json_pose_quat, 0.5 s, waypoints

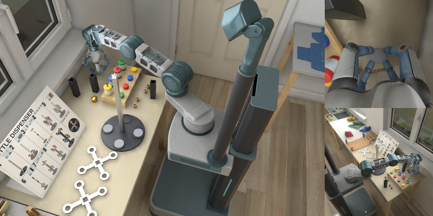R 713 -275 62, 0 0 -100, 54 -84 0, 41, tips 0 -30 157, 30 0 157, 0 30 157, -30 0 157. Base. Camera 11 819 1281, 16 -60 -78, -96 -29 2
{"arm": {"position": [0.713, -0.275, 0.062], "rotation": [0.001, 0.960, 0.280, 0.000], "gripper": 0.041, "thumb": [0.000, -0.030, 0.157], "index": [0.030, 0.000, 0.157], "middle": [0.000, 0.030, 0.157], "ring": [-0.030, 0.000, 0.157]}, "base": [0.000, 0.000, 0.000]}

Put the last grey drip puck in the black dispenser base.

{"arm": {"position": [0.652, -0.233, 0.154], "rotation": [-0.005, 0.991, 0.137, -0.006], "gripper": 0.026, "thumb": [0.000, -0.018, 0.152], "index": [0.011, 0.000, 0.149], "middle": [0.000, 0.008, 0.147], "ring": [-0.010, 0.000, 0.148]}}
